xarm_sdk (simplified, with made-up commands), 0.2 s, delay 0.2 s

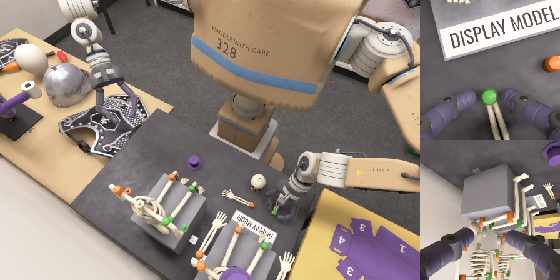R 380 -240 252, 41 65 -64, -85 53 0, 31, tips 0 -24 146, 0 23 146. L 321 264 17, 39 -9 -91, -24 -97 0, 25, tips 0 20 146, 0 -22 146. Base. Camera 610 195 832, -43 -27 -86, -52 85 0
right.set_servo_cartesian([380.3, -240.1, 252.0, -179.9, 50.0, -122.0])
right.set_gripper_position(208)
right.move_thumb(0.0, -24.2, 145.7)
right.move_index(0.0, 23.3, 146.1)
left.set_servo_cartesian([321.2, 263.9, 17.2, -179.8, -23.9, -13.7])
left.set_gripper_position(167)
left.move_thumb(0.0, 19.8, 146.1)
left.move_index(0.0, -21.6, 146.2)
base.move(0.0, 0.0, 0.0)

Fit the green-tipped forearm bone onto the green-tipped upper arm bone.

right.set_servo_cartesian([380.1, -240.5, 252.0, -179.9, 50.1, -122.1])
right.set_gripper_position(209)
right.move_thumb(0.0, -24.6, 145.7)
right.move_index(0.0, 23.1, 146.1)
left.set_servo_cartesian([321.7, 263.3, 15.0, -180.0, -24.0, -13.6])
left.set_gripper_position(86)
left.move_thumb(0.0, 12.5, 146.1)
left.move_index(0.0, -15.5, 146.2)
